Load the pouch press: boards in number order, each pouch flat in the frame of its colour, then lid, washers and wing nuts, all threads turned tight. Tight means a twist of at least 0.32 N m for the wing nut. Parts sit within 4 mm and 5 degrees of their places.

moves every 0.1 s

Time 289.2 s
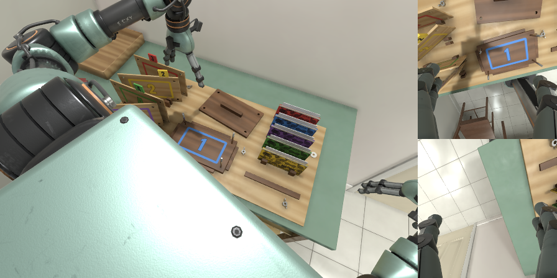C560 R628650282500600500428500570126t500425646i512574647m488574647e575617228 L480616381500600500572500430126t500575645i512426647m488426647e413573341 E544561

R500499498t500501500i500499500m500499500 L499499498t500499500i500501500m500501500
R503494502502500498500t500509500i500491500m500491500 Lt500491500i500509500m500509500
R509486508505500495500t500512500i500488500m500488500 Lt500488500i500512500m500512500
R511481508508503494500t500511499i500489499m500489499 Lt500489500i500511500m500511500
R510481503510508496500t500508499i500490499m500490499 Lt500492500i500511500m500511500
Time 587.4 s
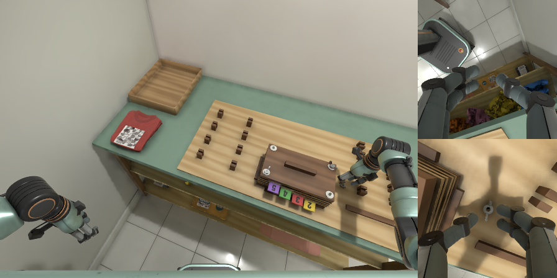C554 R638692337500600500599500513025t500478645i512521647m488521647e605609268 L409663290500600500439500579023t500521646i512481647m488480647e367582226 E500554

R499517500
R501516500
R500513499t500504500i500496500m500496500
R499507498i500495500m500495500
R499502498t500505500i500495500m500495500
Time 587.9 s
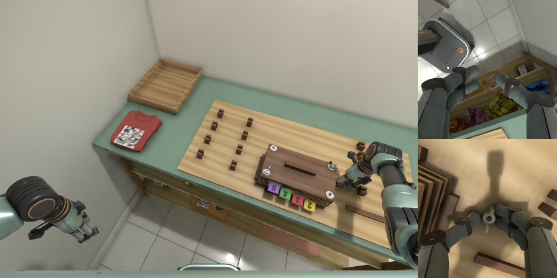C554 R638698337500600500599500513019t500481645i512517647m488518647e603608273 L409663290500600500439500579023t500521646i512481647m488480647e367582225 E500554

Rt500504500i500495500m500495500
Rt500504500i500495500m500495500
Rt500504500i500495500m500494500
Rt500504500i500494500m500494500
Rt500499500i500499499m500494499
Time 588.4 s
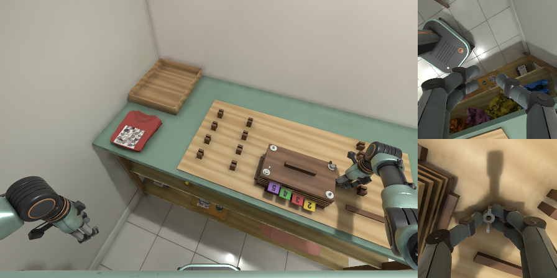C554 R638698337500600500599500513010t500485646i512512647m488513648e603609273 L409663290500600500439500579023t500521646i512481647m488480647e368582226 E500554

R499500499t500501500i500498499m500497499
Rt500509496i500493497m500494497
Rt500517493i500488496m500489496
Rt500518492i500487495m500488495
Rt500513495i500489496m500490496
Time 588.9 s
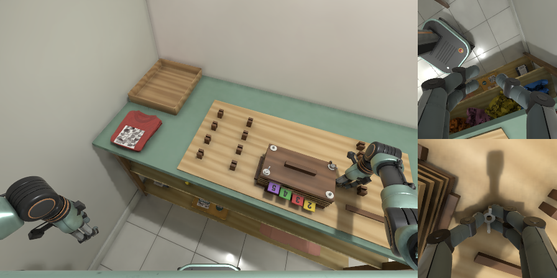C554 R637699337500600500599500513006t500488645i512511647m488511647e602609273 L409663290500600500439500579023t500521646i512481647m488480647e368582226 E500554

hold
R500498499
R500488499
R501475499
R501459499500498500500
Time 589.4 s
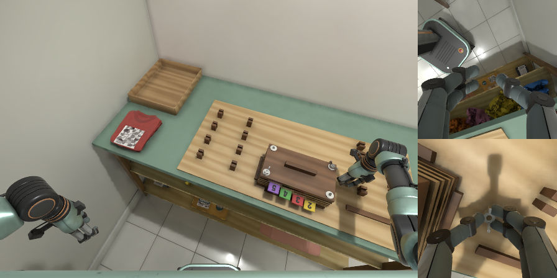C554 R638692337500600500599500513007t500487645i512511647m488511647e604609269 L409663290500600500439500579023t500521646i512481647m488480647e367582225 E500554

R498450499500496500500
R492447502500494500500t500513494i500488495m500490496
R484452505500494500500t500515493i500486494m500488495
R472460512500494500500t500517491i500485493m500487494
R461472516500494501500t500518491i500484493m500486494
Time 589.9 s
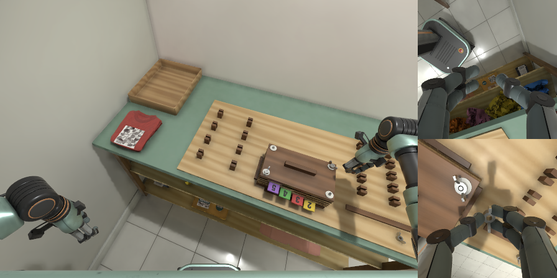C554 R629668341501600500597499523006t500488645i512511647m488511646e610607263 L409663290500600500439500579023t500521646i512481647m488480647e367582226 E500554

R452480520500494501500
R451486520500494500500t500512495i500488495m500491496
R451490520500494500500
R450493520500494500500
R451495519500494500500
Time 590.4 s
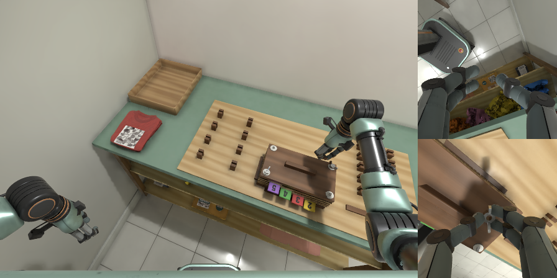C554 R603663352500600500594500533006t500488645i512511647m488511646e596614272 L409663290500600500439500579023t500521646i512481647m488480647e368582226 E500554

R449496521500494500500
R449499521500494500500
R450502520500494500500
R452506518500494500500
R456509517500495500500
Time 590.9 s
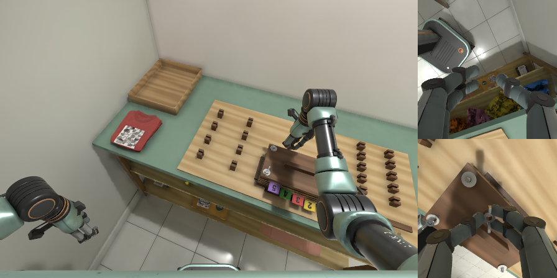C554 R577664362501600500590500543006t500488645i512511647m488511646e574616283 L409663290500600500439500579023t500521646i512481647m488480647e368582225 E500554

R466509513500496500500
R477507509500497501500
R489504504
hold
R501499499501500500500
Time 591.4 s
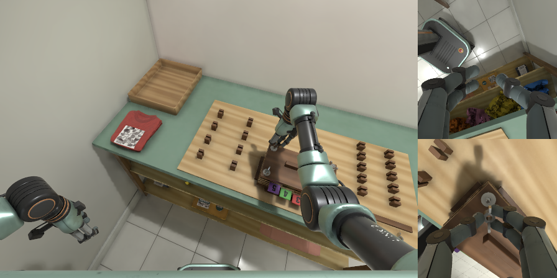C554 R569667366500600500589500546006t500488645i512511647m488511646e566614287 L409663290500600500439500579023t500521646i512481647m488480647e368582225 E500554

hold
hold
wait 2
R502499499
hold
hold
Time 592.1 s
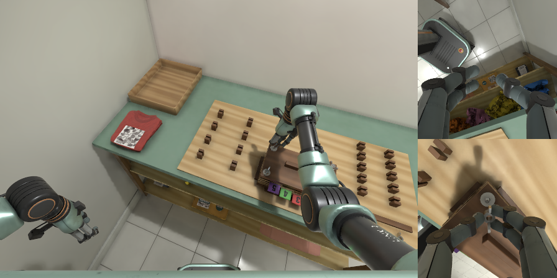C554 R569667366500600500589500547006t500488645i512511647m488511646e566614287 L409663290500600500439500579023t500521646i512481647m488480647e368582225 E500554

hold
R498505503
R495510507
R496512506
R498511502
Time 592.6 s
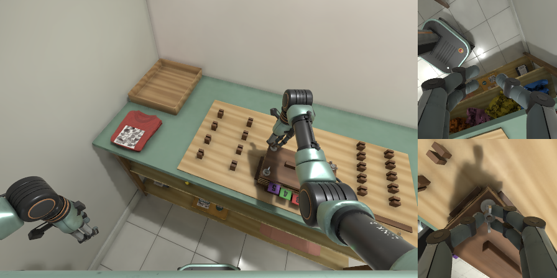C554 R568670368500600500589500546006t500488645i512511647m488511646e565613289 L409663290500600500439500579023t500521646i512481647m488480647e368582225 E500554

R500509500
R501506499
hold
R501502498t500514493i500487494m500490496
Rt500516492i500485493m500489495
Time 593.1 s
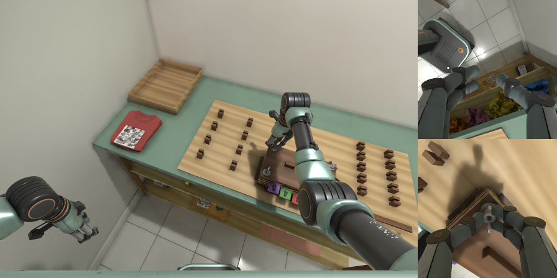C554 R567673369500600501589500547006t500488645i512511646m488511646e565613289 L409663290500600500439500579023t500521646i512481647m488480647e368582226 E500554

Rt500518491i500484493m500487495
R501501498
R501496497
R502491495
R505485493
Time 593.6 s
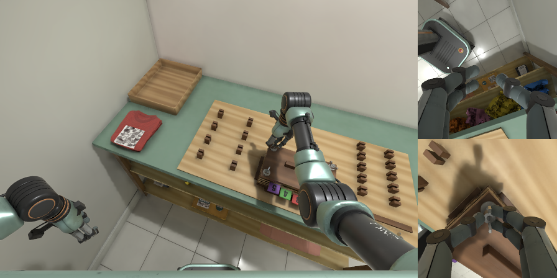C554 R567671368500600500589500547005t500488645i512511646m488511647e565613288 L409663290500600500439500579023t500521646i512481647m488480647e368582225 E500554

R506484491
R504489493
hold
hold
R501499500
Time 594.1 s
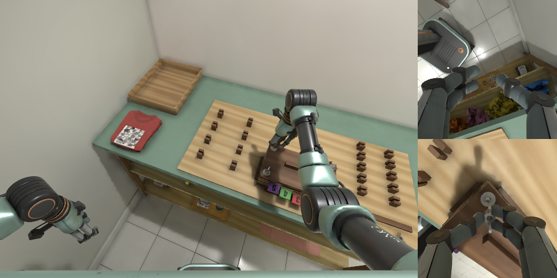C554 R569667366500600500589500547005t500488645i512511646m488511647e566614287 L409663290500600500439500579023t500521646i512481647m488480647e368582226 E500554

hold
hold
R497504503504500499500
R494509507507500499500
R495511505506500499500
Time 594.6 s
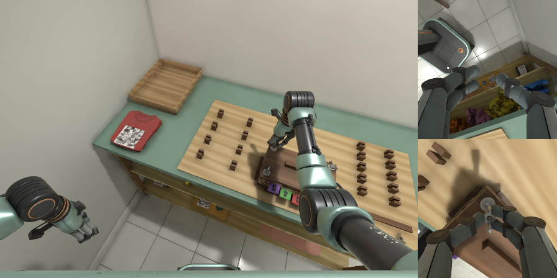C554 R567669368501600505589497546005t500488645i512511646m488511647e564615285 L409663290500600500439500579023t500521646i512481647m488480647e368582226 E500554

R498510502
R500509500502500500500
R500506499
R501503499
hold
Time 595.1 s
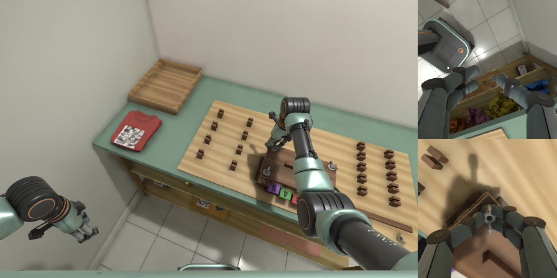C554 R567674369501600508589495546005t500488645i512511646m488511647e564616284 L409663290500600500439500579023t500521646i512481647m488480647e368582225 E500554

hold
hold
R501501499
R501502499
R501502499
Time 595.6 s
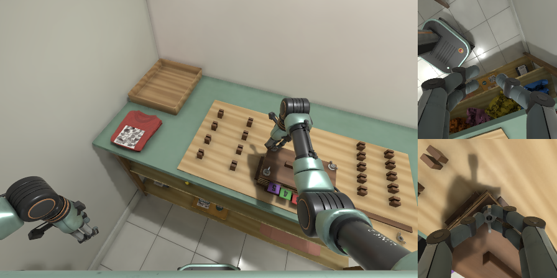C554 R567674369501600508588495546005t500488645i512511646m488510646e564616284 L409663290500600500439500579023t500521646i512481647m488480647e368582226 E500554

Rt500513494i500488495m500491496
Rt500505498i500496498m500497499
Rt500499500i500501500m500501500
R501500499t500498500i500502500m500502500
Rt500497500i500503500m500503500
Rt500496500i500505500m500504500
Rt500490500i500512500m500512500
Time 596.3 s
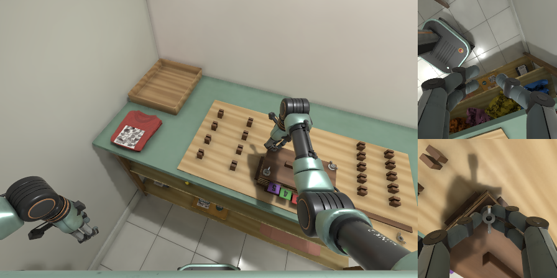C554 R567674369502600508588495546015t500483645i512515647m488514646e564616284 L409663290500600500439500579023t500521646i512481647m488480647e368582225 E500554

Rt500493500i500512500m500513500
Ri500506500m500507500
hold
Ri500499500m500499500
hold
R501498499
R501495499
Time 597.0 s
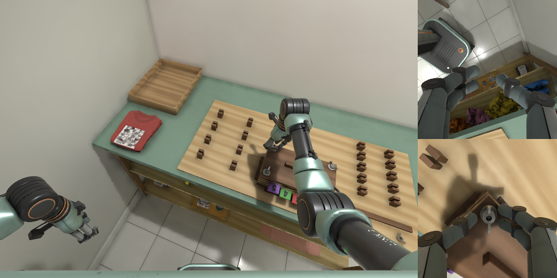C554 R567674369501600508588495546029t500477645i512523647m488523646e564616284 L409663290500600500439500579023t500521646i512481647m488480647e368582226 E500554

R501493499
R501494499
hold
hold
hold
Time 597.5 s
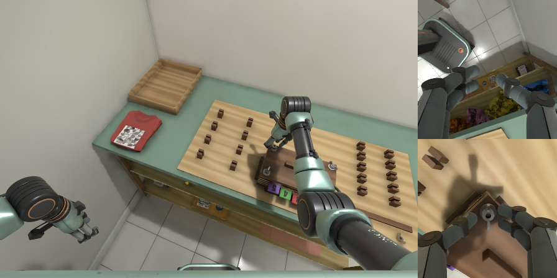C554 R567673369501600508589495546029t500477645i512523647m488523646e564616284 L409663290500600500439500579023t500521646i512481647m488480647e368582226 E500554

R501499510497495500500
R502499521494490501500
R505497527493487501500
R514499521495485500500
R523498512498483500500
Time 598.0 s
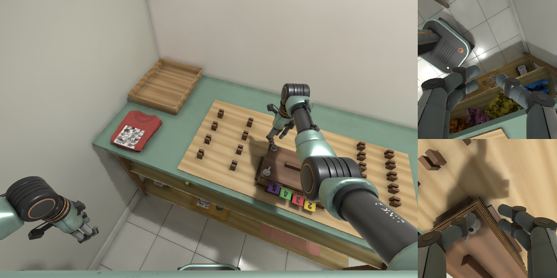C554 R571673378500600499577500564030t500475645i512523647m488523646e565603299 L409663290500600500439501579023t500521646i512481647m488480647e368582225 E500554

R525499496500482500500t500501500
R520499482501482500500t500502500
R505501473500482500500
R490500473500481500500
R474501484500481501500
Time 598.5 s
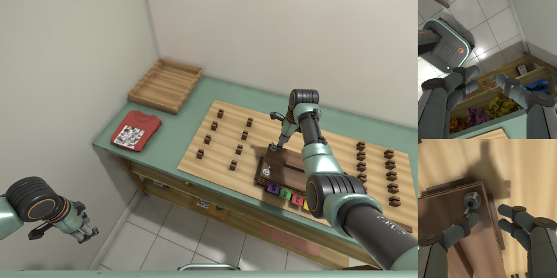C554 R573672370500600500552500586026t500479645i512523647m488523646e568610292 L409663290500600500439500579023t500521646i512481647m488480647e367582226 E500554

R467501498500482500500
R472500515500482500500t500497501
R481499527500482500500t500496501
R499498529500482500500
R514498522500482500500
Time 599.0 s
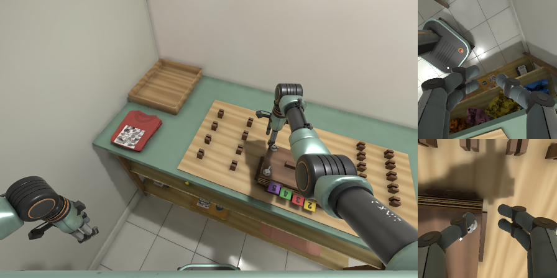C554 R566673380501600499521501598033t500473646i512523647m488523646e563602300 L409663290501600500439501579023t500521646i512481647m488480647e368582225 E500554

R524499505500482501500
R524499490501482501500t500503499
R513500475501482500500t500503499
R499500468500482500500t500501500
R482500473500482500500
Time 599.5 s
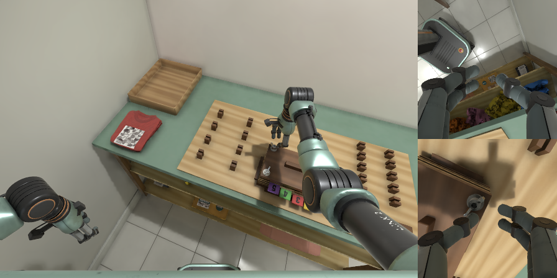C554 R570672372500600500489500599026t500479645i512523647m488523646e566608294 L409663290500600500439500579023t500521646i512481647m488480647e367582225 E500554

R470501485500481500500
R468500503499481500500t500497501
R473500517499482500500t500497501
R489499525500482500500
R505499523500482500500
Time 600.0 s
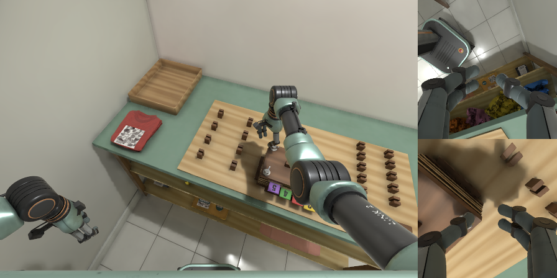C554 R560673378501600499456501590033t500473647i512523647m488523646e560604298 L409663290500600500439500579023t500521646i512481647m488480647e368582226 E500554

R520498511501482501500t500503499
R526499496501482501500t500504499
R522500479500482500500t500503499
R509500469500482500500
R492500468500482500500
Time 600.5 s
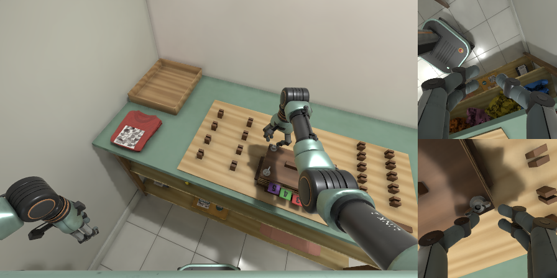C554 R567673372500600500429500571025t500480644i512523647m488523646e564608294 L409663289500600500439500579023t500521646i512481647m488480647e367582225 E500554

R478501474500482500500t500496501
R470501489499482500500
R470501504499482500500t500495501
R482499518500482500500
R496499524500481500500t500502500
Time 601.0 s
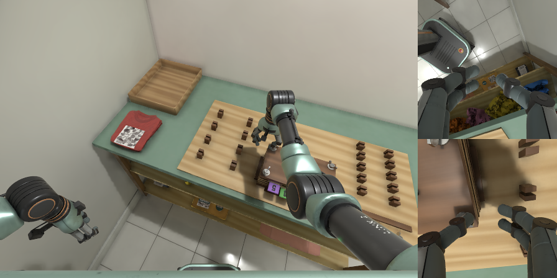C554 R557673373501600500410501544033t500472646i512523647m488523646e558610293 L409663290500600500439500579023t500521646i512481647m488480647e368582226 E500554

R515499519500481500500t500504500
R526499507501482501500t500504500
R528500488501482501500t500502500
R520500473500482500500
R504500466500481500500t500498500
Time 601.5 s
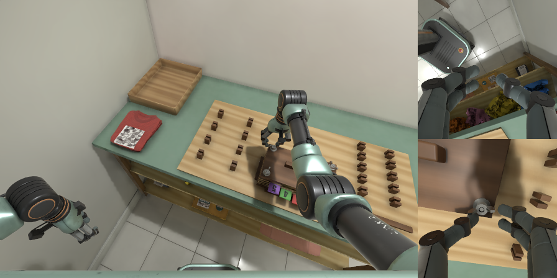C554 R566673370500600500401500512026t500479645i512523647m488523646e563610291 L409663289500600500439500579023t500521646i512481647m488480647e368582225 E500554

R489500467500481500500t500497500
R476500480500482500500t500497500
R472500496499482500500
R479499513499482500500
R491500523500482500500t500503499
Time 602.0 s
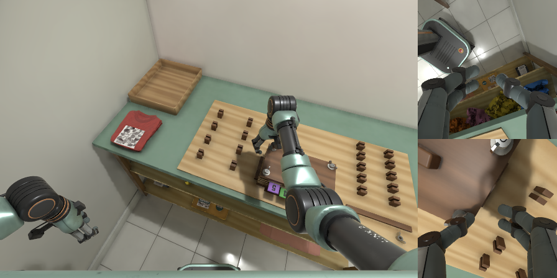C554 R556674367501600499402500478032t500474646i512523647m488523646e558615287 L409663290500600500439500579023t500521646i512481647m488480647e368582226 E500554

R509499523501482500500t500504499
R523499514500482500500t500502500
R531499497500482500500
R529499482500482501500t500498501
R518500470500482500500t500496501
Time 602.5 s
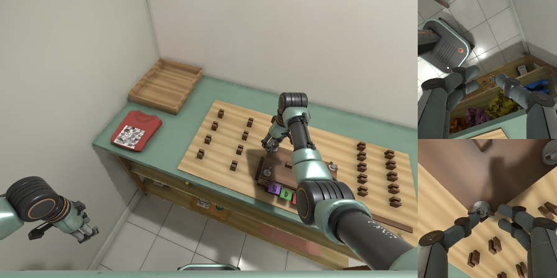C554 R566673368499600500415500447025t500481644i512523647m488523646e563613289 L410663289500600500439501579023t500521646i512481647m488480647e368582225 E500554

R504500466500482500500t500495502
R491502470499482499500t500494502
R482503480499483499500
R482504498499483500500
R486504512498484501500t500509498
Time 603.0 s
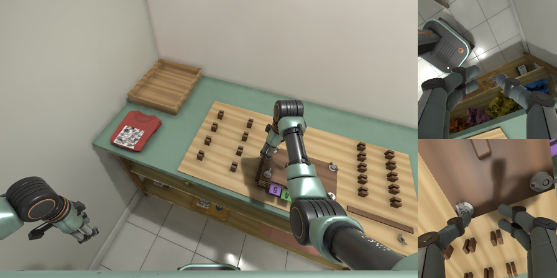C554 R561673362502600501436502423036t500470647i512523647m488523646e559619282 L409663290500600500439500579023t500521646i512481647m488480647e367582227 E500554

R492504513498489501500t500510498
Rt500508498
R491503504
Rt500503500
hold
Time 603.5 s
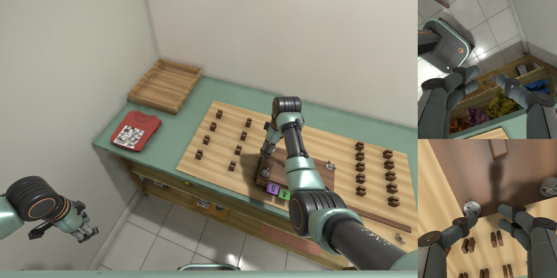C554 R560673365502600501441502419028t500478645i512523647m488523646e559616285 L409663290500600500439500579023t500521646i512481647m488480647e367582226 E500554

hold
R495492498t500500501
R501483495499501502500t500504499i500496499m500497499
R517482486500505502500t500512496i500491498m500491498
R534487473500508501500t500518493i500486496m500486496
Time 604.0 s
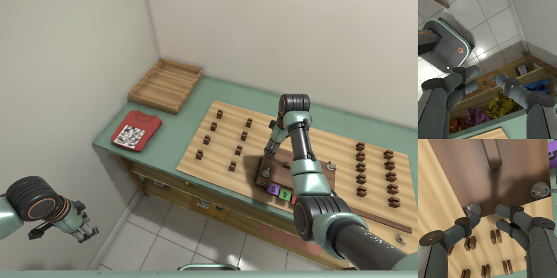C554 R565668360500600500438500422016t500484643i512517645m488518645e563617282 L410663290501600500439501579023t500521646i512481647m488480647e368582225 E500554

R543491467500510500500t500516494i500487496m500486496
R546493467500511500500t500492503i500505502m500504502
R545495468499511500500
R545496469499510500500t500487505
R545497469500510500500
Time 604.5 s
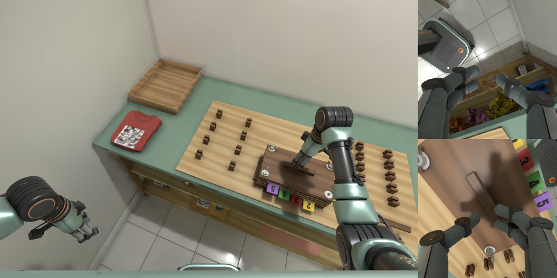C554 R588665344501600500424501435021t500480645i512519646m488518646e583621268 L409663290500600500439500579023t500521646i512481647m488480647e367582226 E500554

R544498469500510501500
R545499467500511501500
R544500468500511500500
R544502468500510500500
R543503469500510500500
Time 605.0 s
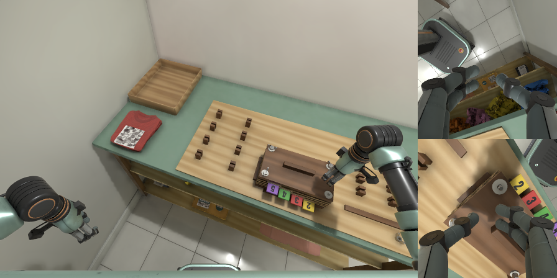C554 R611665328500600500413500450022t500480645i512519647m488519646e609612250 L409663290500600500439500579023t500521646i512481647m488480647e367582226 E500554

R544505469500511500500
R544506469500511500500
R544508468500510500500
R544509468500510500500
R544511468500511500500
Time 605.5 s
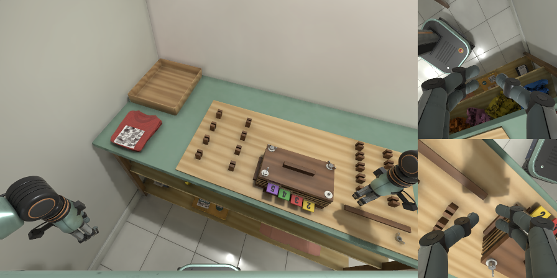C554 R633670312500600500405500468022t500480645i512520647m488519646e629590237 L409663290500600500439500579023t500521646i512481647m488480647e367582226 E500554

R542513470500510500500
R542515470500510500500
R540516471500510500500
R540518470500511500500
R539520471500510500500
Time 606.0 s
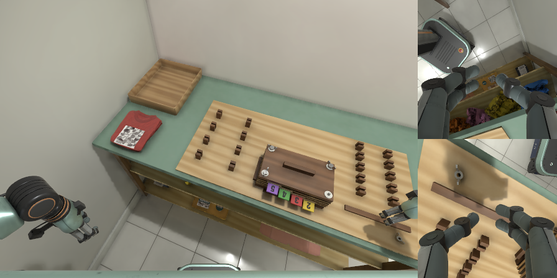C554 R655679297500600500401500487022t500480645i512520647m488519646e634577233 L409663290500600500439500579023t500521646i512481647m488480647e367582226 E500554

R538522471500510500500
R534522474500509500500
R526518480500507499500
R518513486500505499500
R509506493500503499500
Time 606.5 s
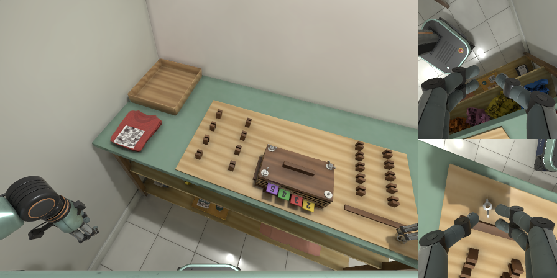C554 R669688286500600500400500500022t500480645i512520647m488519646e630586232 L409663290500600500439500579023t500521646i512481647m488480647e367582226 E500554

hold
hold
hold
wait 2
R499499500
R498499500
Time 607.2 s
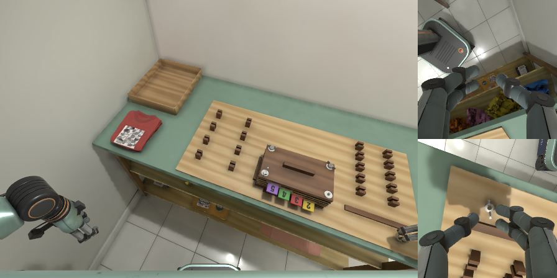C554 R670688286500600500400500500022t500480645i512520647m488519646e630587232 L409663290500600500439500579023t500521646i512481647m488480647e367582226 E500554

hold
hold
hold
R500505499500497500500
R501512499500495501500
